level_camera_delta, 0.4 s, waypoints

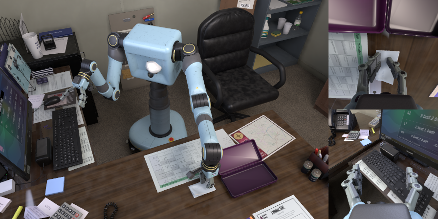R -513 833 962, -35 49 -79, -92 0 40, 104. L 168 991 574, 0 100 -1, 39 0 -92, 23. Camera 999, -2 68 73, 100 2 0

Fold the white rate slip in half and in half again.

R500501498500500500500 L500493502501500500499
